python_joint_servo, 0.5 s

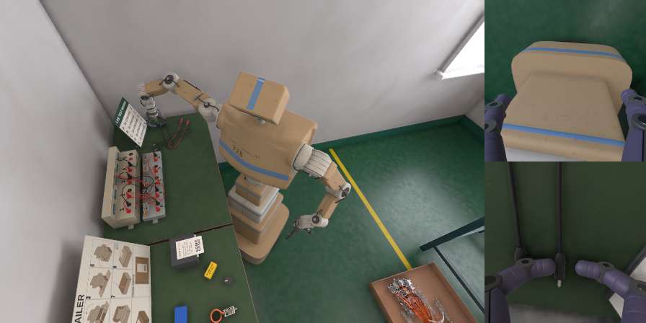R joints 70 105 -101 58 -64 18 78, 51 -763 802, -3 -4 -100, 86 -50 0, 20, tips 0 -18 130, 0 18 130. L joints -32 28 -7 84 -45 -37 -123, 26 314 502, -13 -23 -96, 99 7 -15, 126, tips 0 75 146, 0 -74 147. Torso joints 447. Base. Camera 664 326 1890, -51 -33 -80, -57 82 2
right.servo_j([1.223, 1.828, -1.761, 1.010, -1.120, 0.319, 1.359])
right.gripper.move(0.020)
right.move_thumb(0.000, -0.018, 0.130)
right.move_index(0.000, 0.018, 0.130)
left.servo_j([-0.556, 0.491, -0.121, 1.472, -0.782, -0.651, -2.140])
left.gripper.move(0.126)
left.move_thumb(0.000, 0.075, 0.146)
left.move_index(0.000, -0.074, 0.147)
torso.move(0.447)
base.move(0.000, 0.000, 0.000)

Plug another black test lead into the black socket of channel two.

right.servo_j([1.231, 1.818, -1.795, 1.004, -1.092, 0.330, 1.369])
right.gripper.move(0.021)
right.move_thumb(0.000, -0.019, 0.130)
left.servo_j([-0.557, 0.490, -0.121, 1.475, -0.782, -0.653, -2.139])
